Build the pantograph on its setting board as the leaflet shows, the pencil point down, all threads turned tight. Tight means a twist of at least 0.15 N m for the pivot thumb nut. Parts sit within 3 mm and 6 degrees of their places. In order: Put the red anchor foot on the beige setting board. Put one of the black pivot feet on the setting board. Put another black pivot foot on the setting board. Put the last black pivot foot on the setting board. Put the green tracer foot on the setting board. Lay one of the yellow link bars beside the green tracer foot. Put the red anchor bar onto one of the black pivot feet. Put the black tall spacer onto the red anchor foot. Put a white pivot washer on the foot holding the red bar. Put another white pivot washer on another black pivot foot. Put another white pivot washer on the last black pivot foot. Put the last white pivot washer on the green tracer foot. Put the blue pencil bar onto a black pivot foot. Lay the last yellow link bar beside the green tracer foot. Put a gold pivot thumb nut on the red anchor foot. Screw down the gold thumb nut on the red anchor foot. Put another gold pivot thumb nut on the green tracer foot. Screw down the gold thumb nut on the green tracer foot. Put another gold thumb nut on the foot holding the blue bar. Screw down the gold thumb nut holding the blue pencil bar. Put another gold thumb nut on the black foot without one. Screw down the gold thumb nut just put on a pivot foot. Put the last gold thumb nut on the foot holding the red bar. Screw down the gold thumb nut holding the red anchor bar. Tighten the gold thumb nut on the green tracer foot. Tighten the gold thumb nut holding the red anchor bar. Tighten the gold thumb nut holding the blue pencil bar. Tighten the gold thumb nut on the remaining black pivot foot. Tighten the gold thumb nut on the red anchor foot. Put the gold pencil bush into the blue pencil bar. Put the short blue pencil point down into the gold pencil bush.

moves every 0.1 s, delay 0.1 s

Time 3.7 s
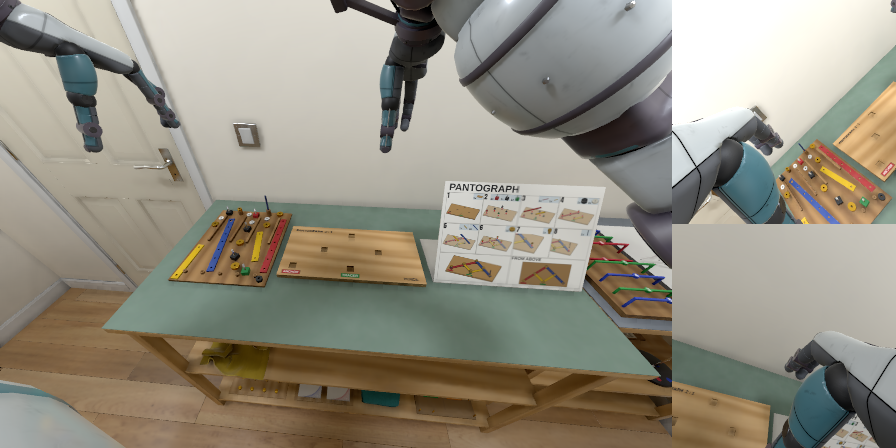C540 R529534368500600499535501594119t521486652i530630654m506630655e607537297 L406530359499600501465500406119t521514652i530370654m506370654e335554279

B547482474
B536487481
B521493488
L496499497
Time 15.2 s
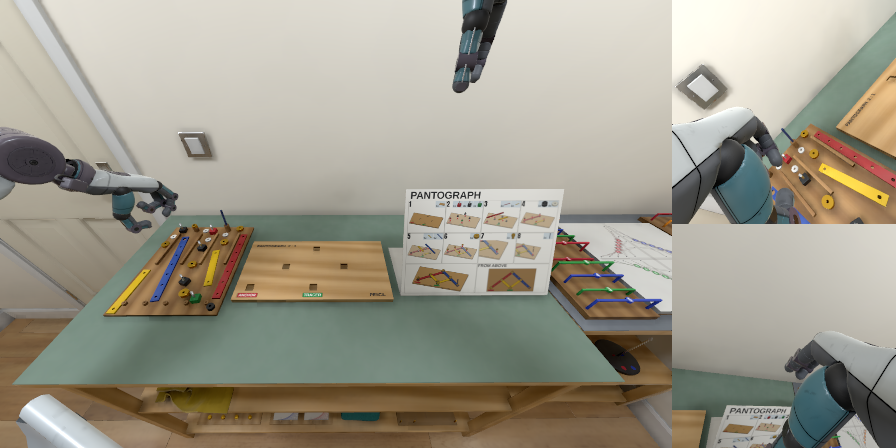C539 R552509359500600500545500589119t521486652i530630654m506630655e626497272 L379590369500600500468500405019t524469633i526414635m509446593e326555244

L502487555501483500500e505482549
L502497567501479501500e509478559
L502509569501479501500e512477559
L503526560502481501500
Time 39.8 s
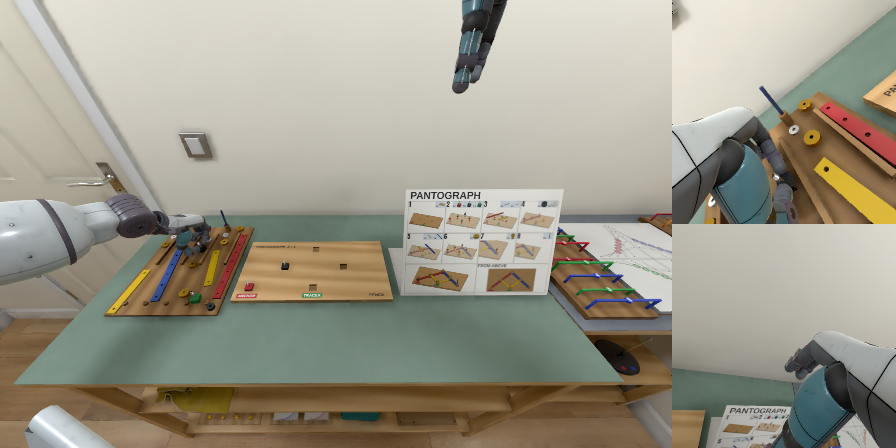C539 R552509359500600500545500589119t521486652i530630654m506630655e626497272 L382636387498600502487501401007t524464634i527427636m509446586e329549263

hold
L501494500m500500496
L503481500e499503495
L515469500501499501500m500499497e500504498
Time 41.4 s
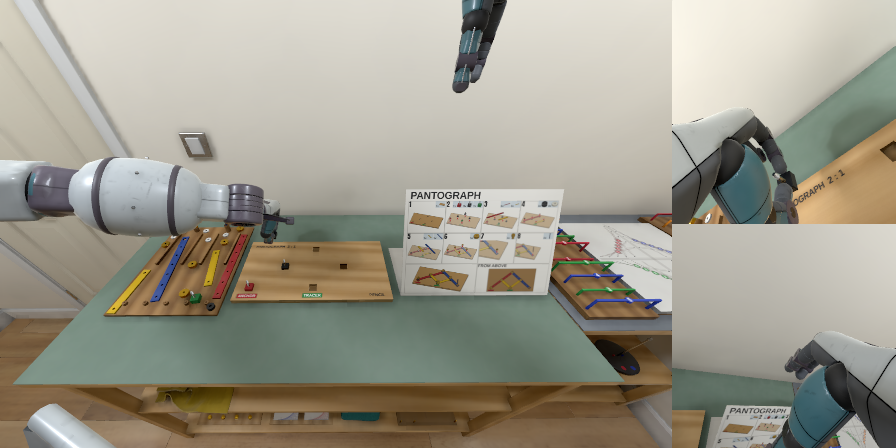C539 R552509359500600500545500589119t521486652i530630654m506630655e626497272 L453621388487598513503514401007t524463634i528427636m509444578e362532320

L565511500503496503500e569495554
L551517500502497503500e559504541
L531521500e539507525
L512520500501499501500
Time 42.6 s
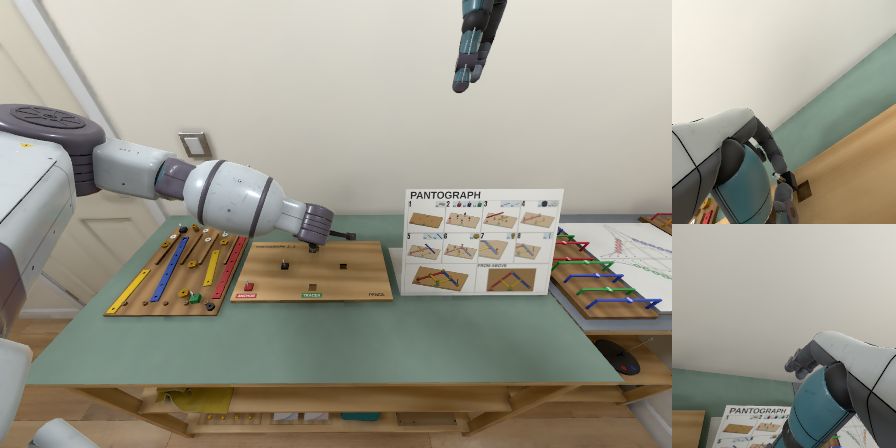C539 R552509359500600500545500589119t521486652i530630654m506630655e626497272 L479630388482597516508518402007t524463634i528427636m509444578e387534338

L507510496
L505509498
L503506498t503485493
L503503497
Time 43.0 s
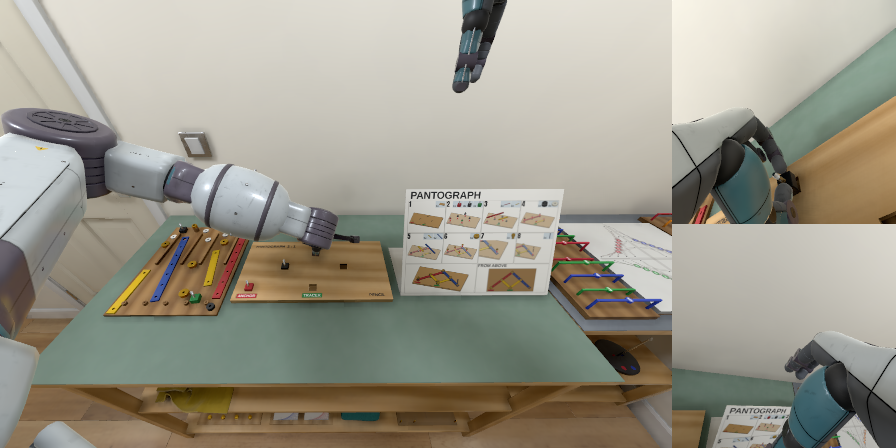C539 R552509359500600500545500589119t521486652i530630654m506630655e626497272 L481634387482597515510517402007t524463634i528427636m509444578e390536340

L502500498499500499500
L501501499498500498500
L500502500497500497500
L500502500497500497500
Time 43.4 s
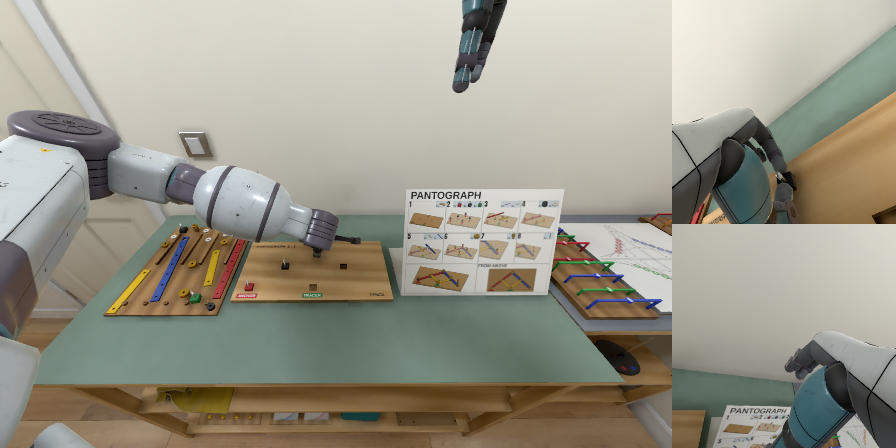C539 R552509359500600500545500589119t521486652i530630654m506630655e626497272 L482634386484598514511515402007t524463634i528427636m509444578e389536339

L500502500496500497500e494498497
L500502500496500497500
L500502500497500496500
L500503500497500496500
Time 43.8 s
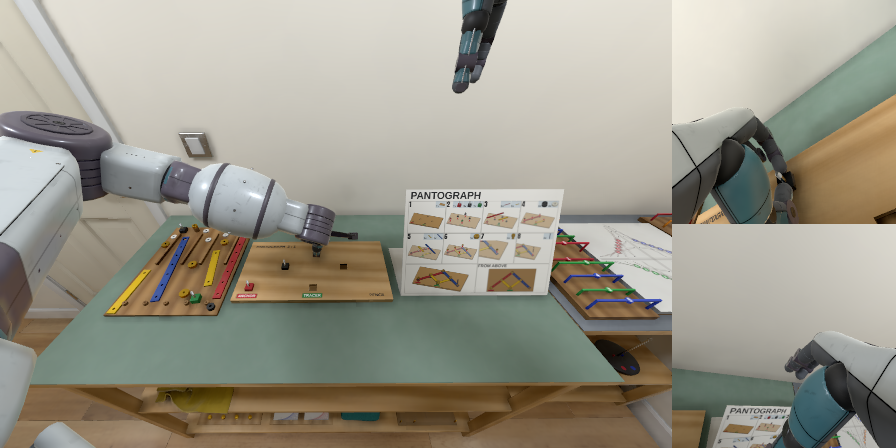C539 R552509359500600500545500589119t521486652i530630654m506630655e626497272 L482635386488599509511510401007t524463634i528427636m509444578e387536338

L499502500497500496500
L499502500496500497500
L499503501496500496500
L499503501496500496500
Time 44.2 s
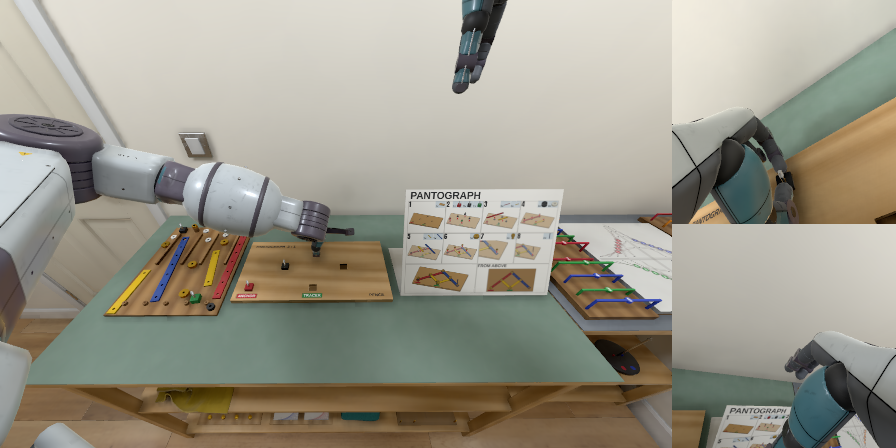C539 R552509359500600500545500589119t521486652i530630654m506630655e626497272 L481635387493600504512505401007t524463634i528427636m509444578e384537337

L498503501497500496500
L498503501497500497500
L499503500498500498500
L499503500
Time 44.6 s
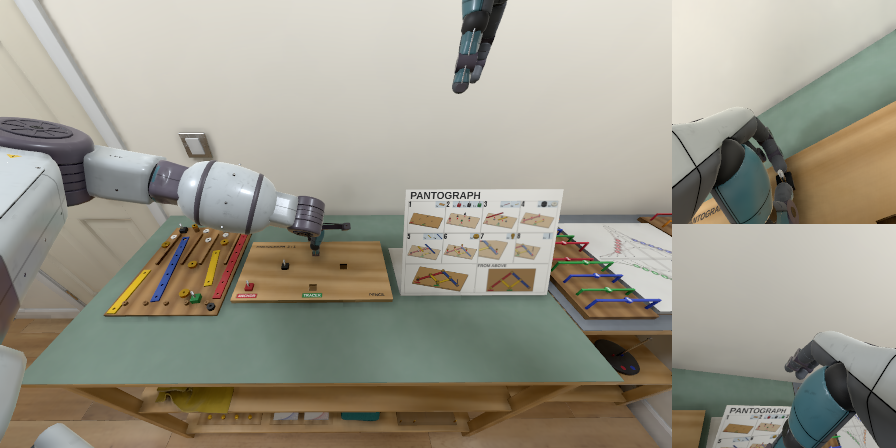C539 R552509359500600500545500589119t521486652i530630654m506630655e626498272 L481636387498600500512500401007t525463633i528427636m509444578e382537335

hold
hold
L499498500499500500500e500495500
L499493500
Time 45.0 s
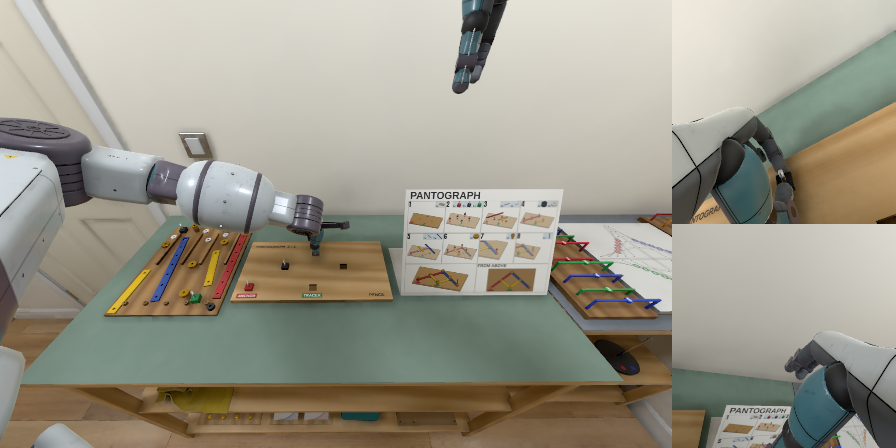C539 R552509359500600500545500589119t521486652i530630654m506630655e626497272 L481635387498600499512500401007t525463634i528427636m509444578e381537335

L499489500
L500489499
L500492500
hold
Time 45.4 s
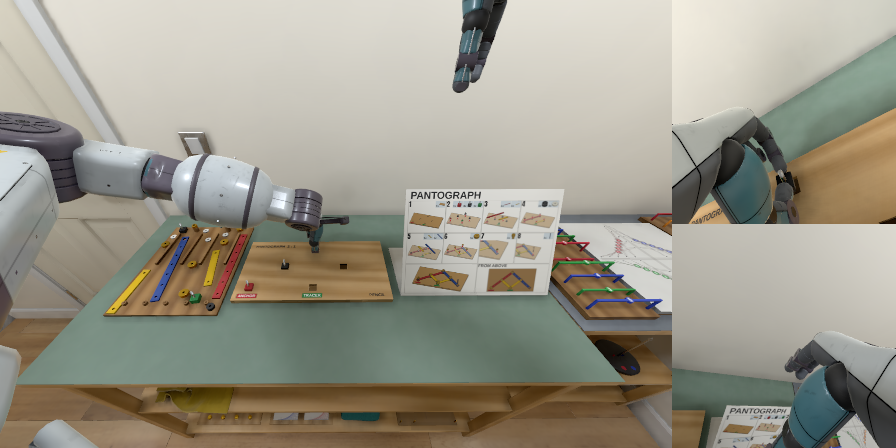C539 R552509359500600500545500589119t521486652i530630654m506630655e626497272 L481631387498600499511499401007t525463634i528427636m509444578e381535334

hold
hold
L500501500501500496500
L499501499501500492500
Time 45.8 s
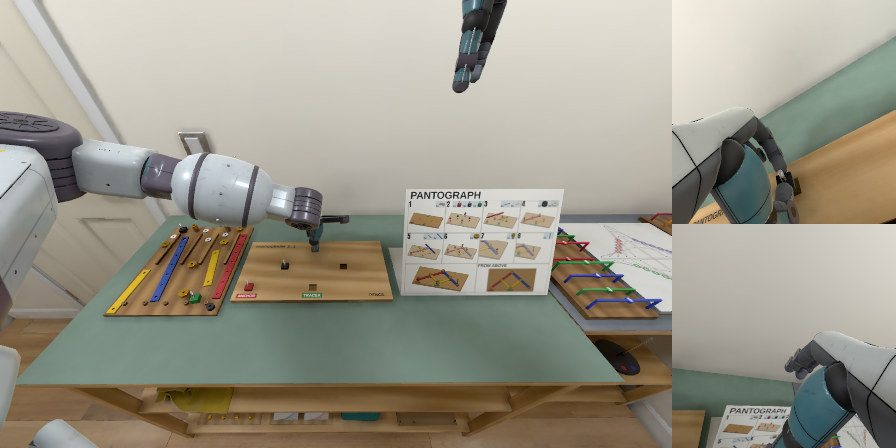C539 R552509359500600500545500589119t521486652i530630654m506630655e626497272 L481631387500600499511499401007t525463634i528427636m509444578e380535334

L498501499502500490500
L498501499502500490500
L499503499501501491500
L500504499501501491500
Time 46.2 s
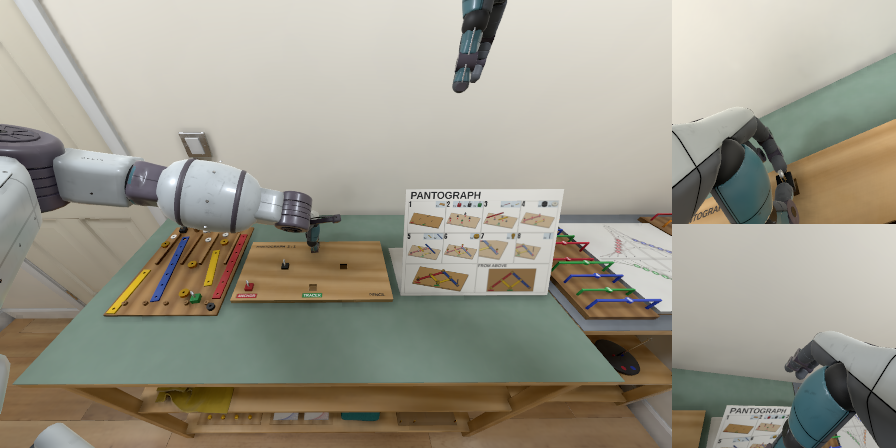C539 R552509359500600500545500589119t521486652i530630654m506630655e626497272 L481632387512599501511500401007t525463634i528427636m509444578e373538330

L501505499e494503495
L501506498
L502504498500500499500
L502504498499500499500
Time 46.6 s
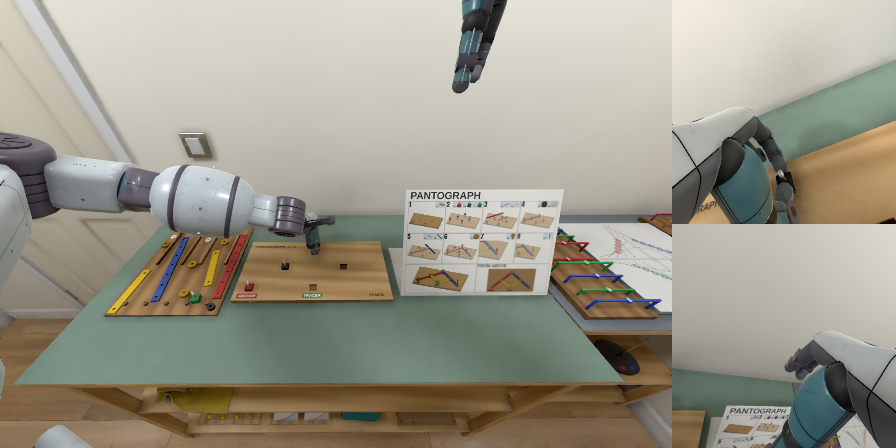C539 R552509359500600500545500589119t521486652i530630654m506630655e626497272 L482634386517598502511500401007t525463634i528427636m509444578e371539328

L501502499498500498500
L500501501497500497500
L498501501497500496500
L499501501497500496500
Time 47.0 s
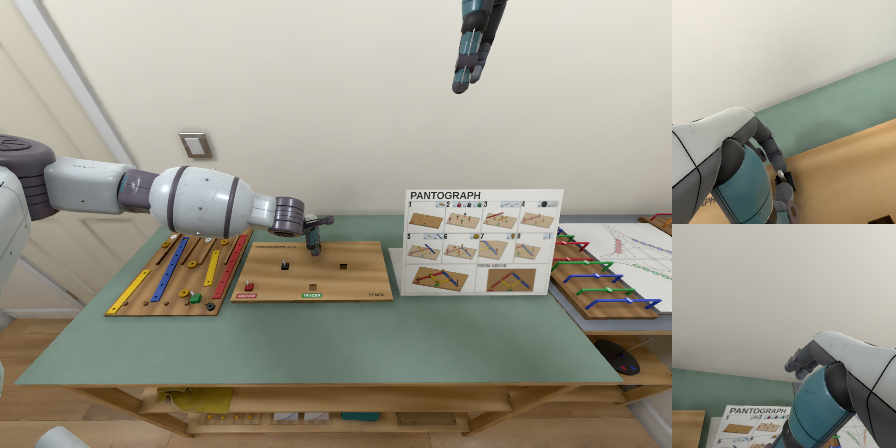C539 R552509359500600500545500589119t521486652i530630654m506630655e626497272 L482635386521598499510496401007t525463634i528427636m509444578e370540327

L499502501497500496500
L499502501496500497500
L499502501496500497500
L499502502496500496500
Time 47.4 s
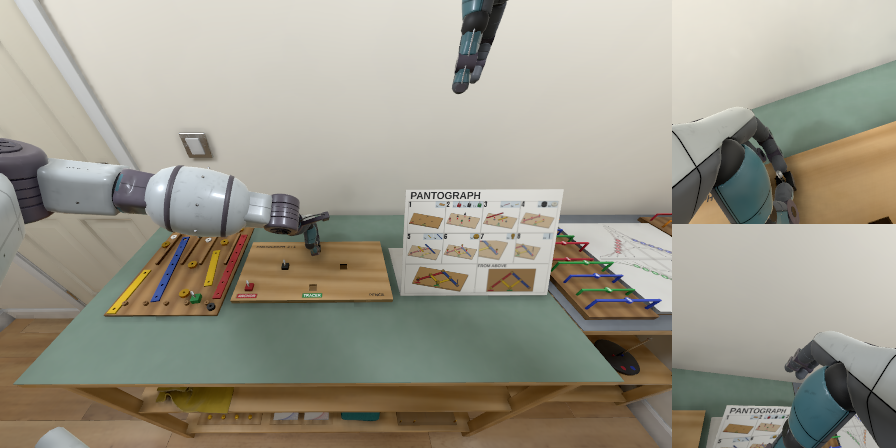C539 R552509359500600500545500589119t521486652i530630654m506630655e626498272 L482635386526597494510491401007t525463634i528427636m509444578e369540326

L498503502496500496500
L498503502496500496500
L498504502496500496500
L498504502496500496500
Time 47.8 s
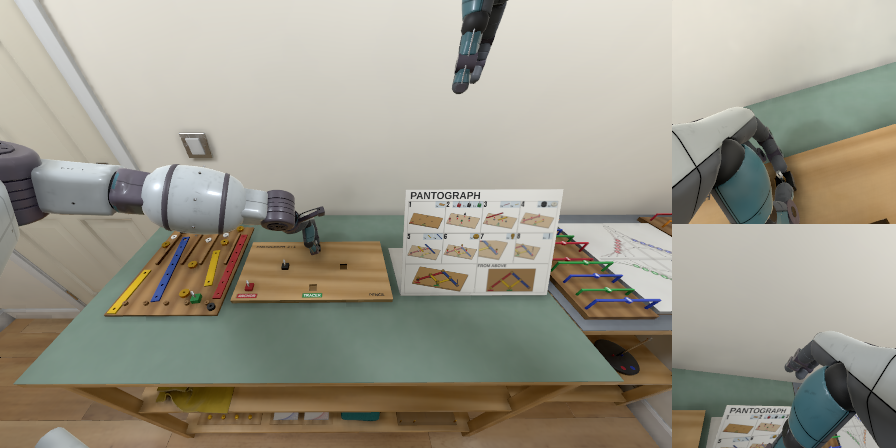C539 R552509359500600500545500589119t521486652i530630654m506630655e626498272 L482635387531594489509486402007t525463634i528427636m509444578e367540325

hold
hold
hold
L500499500
L500494500e500495500
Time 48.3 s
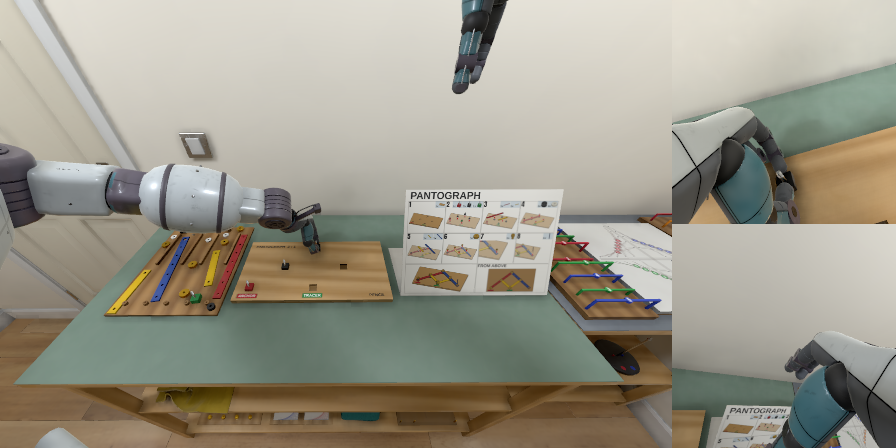C539 R552509359500600500545500589119t521486652i530630654m506630655e626498272 L481635387533593487509483402007t526463634i528427636m509444578e366540324

L500490500e499494499
L500488499e499493499
L500492499e499496499
hold
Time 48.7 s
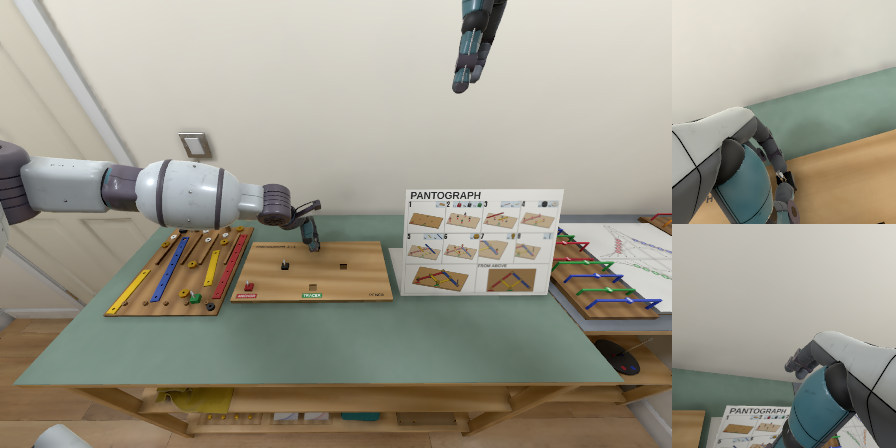C539 R552509359500600500545500589119t521486652i530630654m506630655e626498272 L481631386533593487509483402007t525463634i528427636m509444578e366538323

L500499501
hold
hold
L498505501498501498500
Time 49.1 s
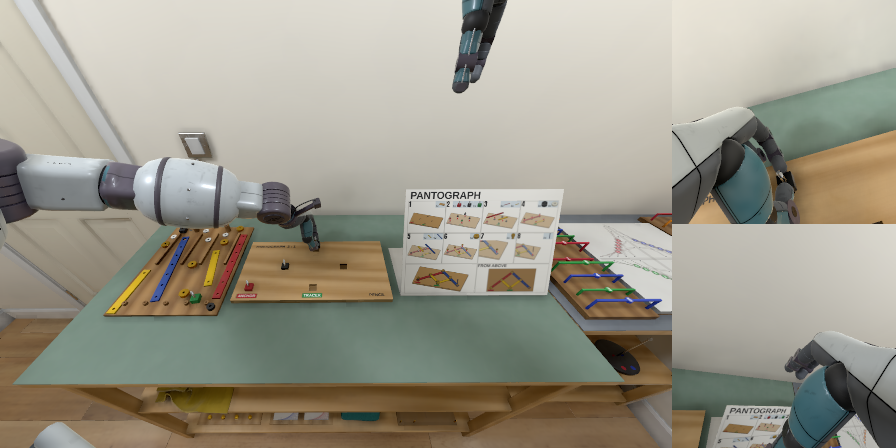C539 R552509359500600500545500589119t521486652i530630654m506630655e626497272 L481631386533594487509483402007t525463634i528427636m509444578e366538323

L496509502496503496500
L495511503
L497507504
L498505503
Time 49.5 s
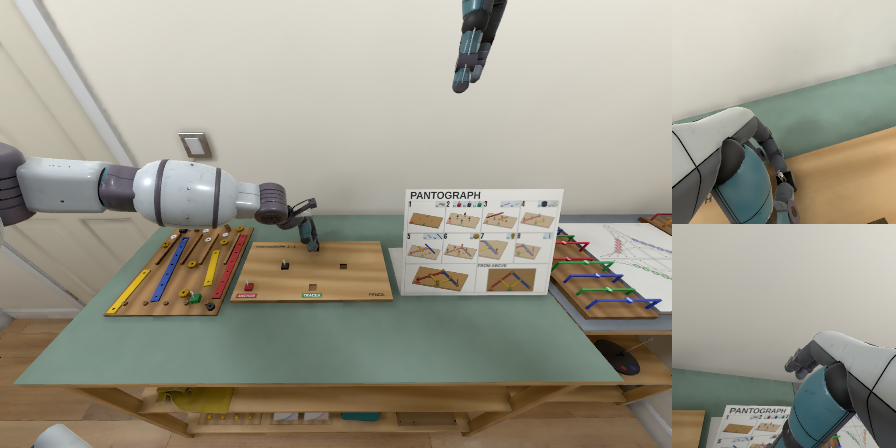C539 R552509359500600500545500589119t521486652i530630654m506630655e626497272 L480634387536592483506479402007t525463634i528427636m509444578e365539323

L498502502501500501500
L498501501502500502500
L499501501503500503500
L500502501504500503500
